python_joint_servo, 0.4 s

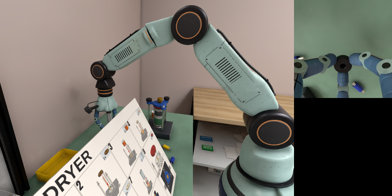R joints 4 28 85 0 58 44, 532 -39 69, -1 -1 -100, 66 -75 0, 22, tips 0 -19 146, 17 9 146, -16 9 146. Torso joints 223. Base. Camera 203 543 448, 24 -91 -35, -96 -27 3
arm.servo_j([0.070, 0.493, 1.482, 0.007, 1.006, 0.772])
arm.gripper.move(0.022)
arm.move_thumb(0.000, -0.019, 0.146)
arm.move_index(0.017, 0.009, 0.146)
arm.move_middle(-0.016, 0.009, 0.146)
torso.move(0.223)
base.move(0.000, 0.000, 0.000)

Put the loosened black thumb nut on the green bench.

arm.servo_j([0.059, 0.585, 1.465, 0.014, 0.919, 0.955])
arm.gripper.move(0.007)
arm.move_thumb(0.000, -0.010, 0.142)
arm.move_index(0.004, 0.003, 0.140)
arm.move_middle(-0.003, 0.002, 0.139)
